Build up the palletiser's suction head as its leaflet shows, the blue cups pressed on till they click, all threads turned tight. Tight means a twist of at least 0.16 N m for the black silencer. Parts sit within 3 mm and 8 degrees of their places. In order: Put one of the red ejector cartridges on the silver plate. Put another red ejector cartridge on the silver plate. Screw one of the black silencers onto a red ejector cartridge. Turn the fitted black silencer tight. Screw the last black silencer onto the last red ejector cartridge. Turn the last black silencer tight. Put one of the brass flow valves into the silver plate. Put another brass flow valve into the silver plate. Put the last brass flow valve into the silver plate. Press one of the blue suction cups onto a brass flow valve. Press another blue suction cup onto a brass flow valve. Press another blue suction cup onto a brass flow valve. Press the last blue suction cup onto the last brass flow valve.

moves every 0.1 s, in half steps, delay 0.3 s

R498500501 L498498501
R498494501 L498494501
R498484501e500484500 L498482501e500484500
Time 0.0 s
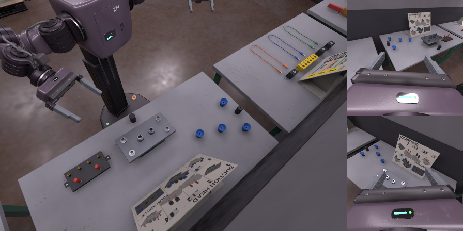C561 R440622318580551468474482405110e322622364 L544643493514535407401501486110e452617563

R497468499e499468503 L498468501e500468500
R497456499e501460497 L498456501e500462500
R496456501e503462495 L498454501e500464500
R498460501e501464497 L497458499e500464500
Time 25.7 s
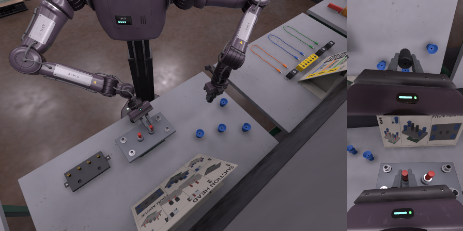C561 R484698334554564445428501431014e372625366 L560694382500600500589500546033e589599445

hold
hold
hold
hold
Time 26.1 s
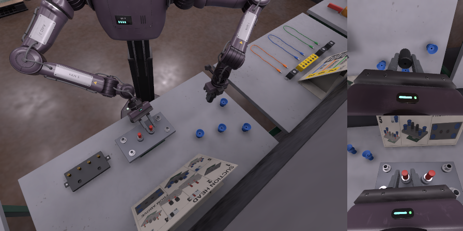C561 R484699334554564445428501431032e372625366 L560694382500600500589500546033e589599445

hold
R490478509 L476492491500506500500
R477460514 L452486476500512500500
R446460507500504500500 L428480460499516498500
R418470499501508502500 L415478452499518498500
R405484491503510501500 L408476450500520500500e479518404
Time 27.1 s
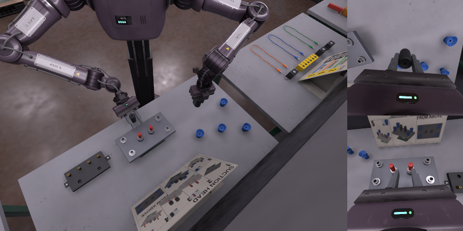C561 R465690334549565442423501436032e358618372 L538689370500600500595500530033e586605426

R413506484501516502500 L411478451500520500500
R436504489501512502500 L411476451500520500500
R460502492501508502500e492496513 L413476452499520503500e420422416
R480502498e495494504 L415480452499520503500e410400422
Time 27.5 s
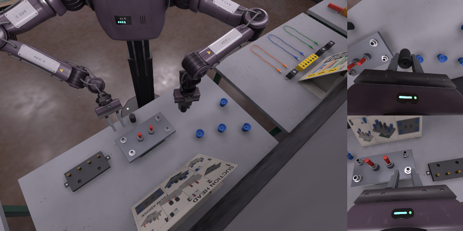C561 R444691330541567438416500446032e345612382 L519684358501600500599499515033e577599404

L418482447498518501500e410444437
L413494450500520500500
L418506453500520500500
L436530466498512501500
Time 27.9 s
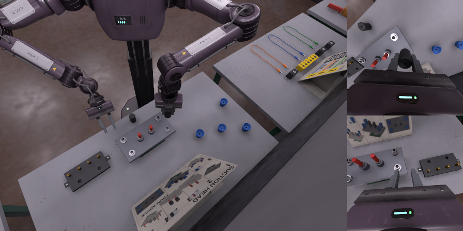C561 R436692328537567436414500450032e341610387 L500680347500600500600500499033e560586386

L460548479498506501500
L484552490
L499548498
L503540503
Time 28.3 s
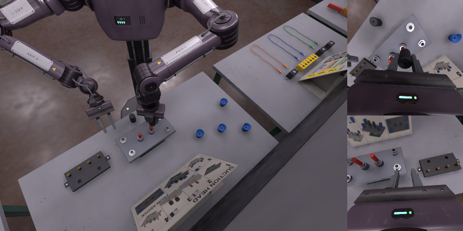C561 R436692328537567436414500450032e341610387 L483684337501600500599499488033e542586375

L503532503
R501498502 L501518502
hold
hold
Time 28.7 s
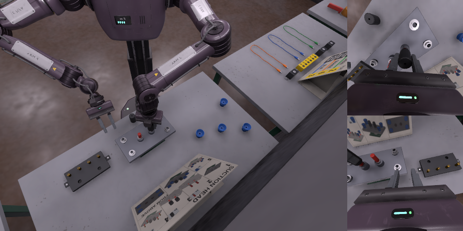C561 R437692328537567436414500450032e341610387 L482694336500600500599500487033e538593373

hold
hold
hold
R503498503 L503498503
R505498503 L506498504
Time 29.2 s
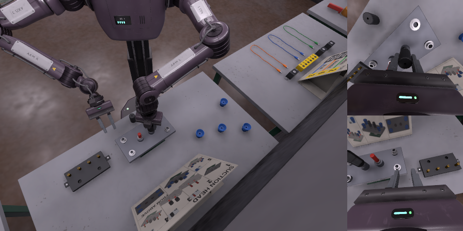C561 R436692328537567436414500450032e341610387 L482696336500600500599500487033e538594373

hold
R503500503
hold
hold
L501502502
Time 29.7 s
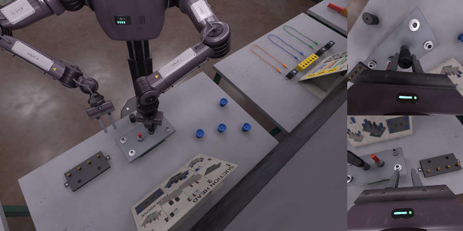C561 R437692328537567436414500450032e341610386 L483696336500600500599500487033e539594373

L499506503
L501506502
hold
L503500503
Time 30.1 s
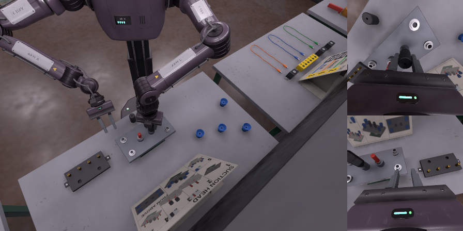C561 R437692328537567436414500450032e341610386 L483696336500600500599500487033e538594373

L501500504
L501502504
L501504502
L501504502
L503504501
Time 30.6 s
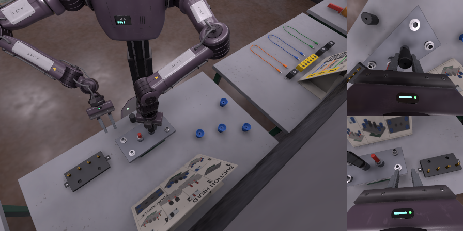C561 R437692328537567436414500450032e341610386 L483697336500600500599500487033e538595373

L503502501
hold
hold
L503502501500544500505
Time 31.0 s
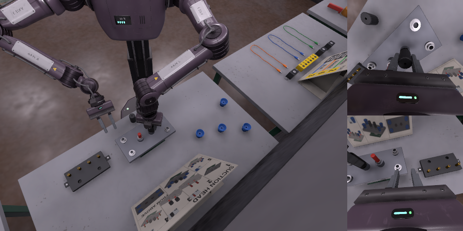C561 R437692328537567436414500450032e341610386 L482698336500600500599500487033e538596373

L503502501500588500500
L503502501500604500500e482474495
L503502501500604500500
L503502501500606500500
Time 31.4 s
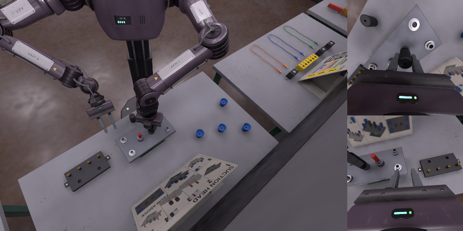C561 R437692328537567436414500450032e342610386 L482698336501600500597499474033e537595372

L503502501500606500500e478470497
L503502501500604500500
L503502501500604500500
L503502501500606500500e487492498
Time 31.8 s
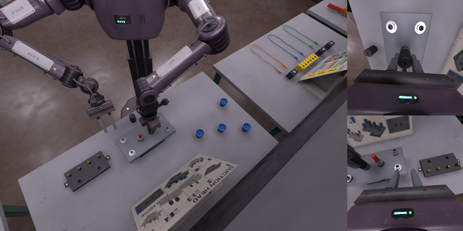C561 R437692328537567436414500450032e342610386 L482698336500600500550500413033e535589372

R503498501 L503502501500606500500e493502498
L503502501500606500500e497504499
L503502501500606500500e493504498
L503502501499604498500e497506499
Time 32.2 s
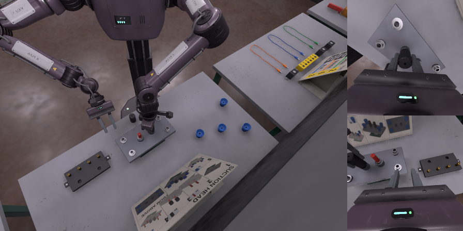C561 R437692328537567436414500450032e342610386 L482698336500600500473500404033e531584372

L503502501499604498500e499512498
L503502501500606500500
L503502501500606500500e493500498
L503502501499606498500e499510498
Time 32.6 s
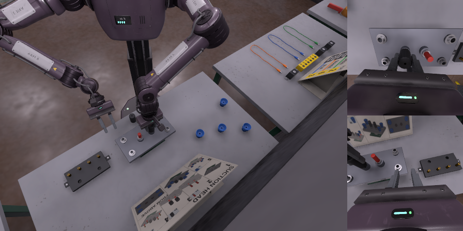C561 R437692328537567436414500450032e342610386 L482698336500600500412500452033e532584372

L503502501499606498500e499512498
L503502501500606500500
L503502501500604500500e493502498
L503502501499604498500e499510498
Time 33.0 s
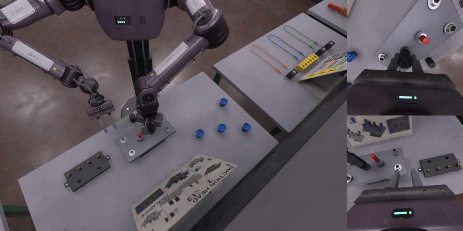C561 R437692328537567436414500450032e342610386 L482698336500600500405500530033e532584371

L503502501500606500500e497504499
L503502501500606500500e493504498
L503502501500606500500e497504499
L503502501500604500500e493502498
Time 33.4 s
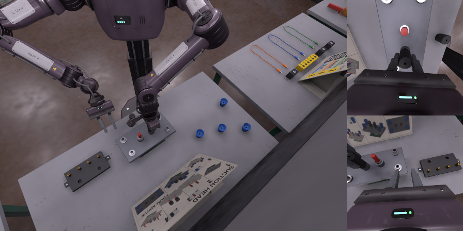C561 R437692328537567436414500450032e342610386 L482698336500600500455500589033e532584371

L503502501500604500512
L503502501500606500500
L503502501500598500500
L503502501500560500500
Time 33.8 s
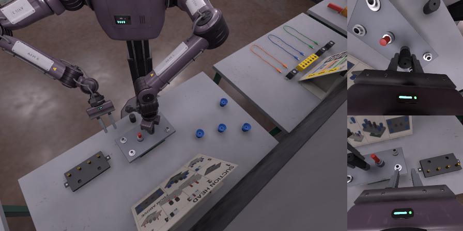C561 R437692328537567436414500450032e342610386 L482698336500600500533500595033e531584371

L503502501500522500500
hold
L503502501500492500500
L501500502500456500500
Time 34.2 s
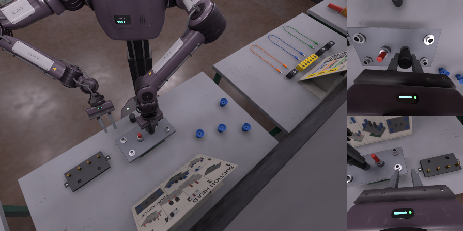C561 R437692328537567436414500450032e342610386 L482698336500600500583500555033e527579371

L501498504498418501500
L502498506498400501500
L504498505500398500500
L503498501500398500500
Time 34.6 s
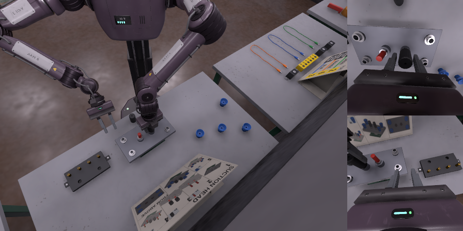C561 R437692328537567436414500450032e342610386 L482699336500600500576500565045e528580371

L501498502500398500500
L501500502500398500500
L501500502500398500500
L501498504498398501500
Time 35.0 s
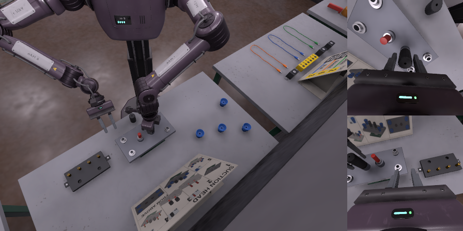C561 R437692328537567436414500450032e342610386 L483699336500600500509500600045e533587371

L503498503498398501500
L503500503500398500500e505522503
L503498501500398500500
L499498503500400500500
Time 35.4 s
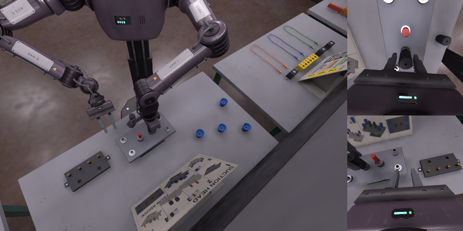C561 R437692328537567436414500450032e342610386 L482699336500600500436500577045e537594372

L501498504500398500500
L503500503500398500500
L503500503500398500500
L501498504500398500500e498506501
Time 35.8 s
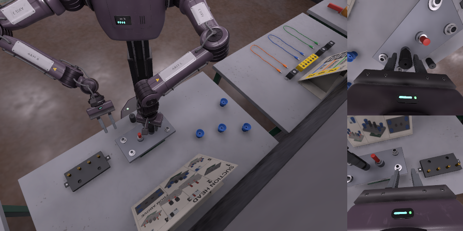C561 R437692328537567436414500450032e341610386 L482698336500600500401500510045e539599373

L501498502500398500500
L501498502500398500500e492498496
L501500504500398500500e495498497
L501498502498400501500e497494499
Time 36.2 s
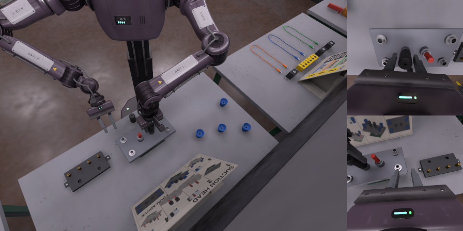C561 R437692328537567436414500450032e342610386 L483699336500600500423500437045e540604374

L503498503500398500500
L503498503500398500500e495498497
L501500504500398500500
L501498502500398500500e492496496
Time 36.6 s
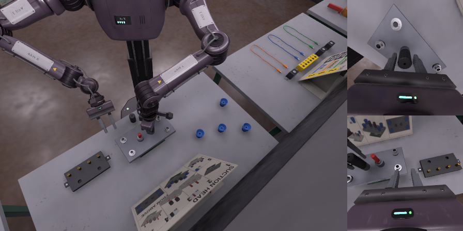C561 R437692328537567436414500450032e342610386 L482699336500600500489500401045e540603374

L503498501500398500500
L501498502500398500500e498500501
L503500503500398500483e495500497
L501498502500398500500
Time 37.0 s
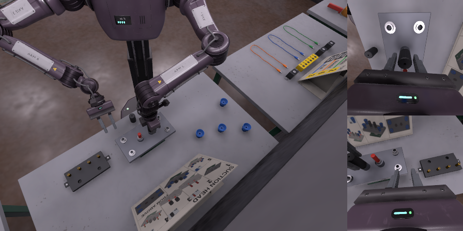C561 R437692328537567436414500450032e342610386 L483699336500600500563500422045e540603374

L501498504500406500500
L503498503498442501500
L503498503500480500500
L503498503500496500500
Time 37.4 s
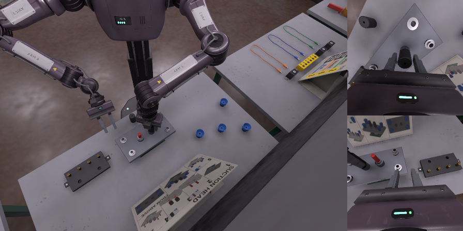C561 R437692328537567436414500450032e341610386 L482698336500600500599500489038e540605374

hold
hold
L501498504500546500500e495486497
L502500506500592500500
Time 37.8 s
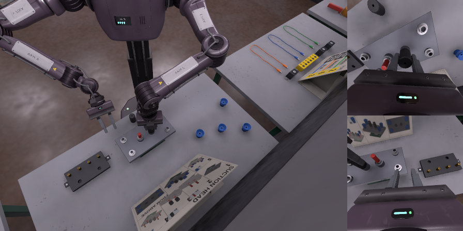C561 R437692328537567436414500450032e341610386 L482698336500600500599500515033e541607375

L502500506500608500500e489472491
L504500505500610500500
L504500505500610500500
L504500505500610500500e487472494
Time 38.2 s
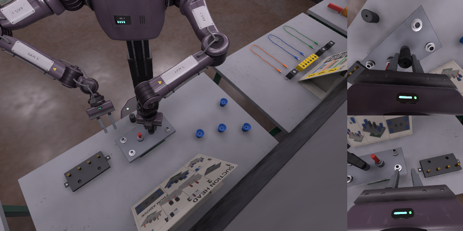C561 R437692328537567436413500450032e342610386 L482698336500600500598500482033e540605374

L504500505500608500500
L506500504500608500500
L505500503500610500500e484470495
L505500503500610500500
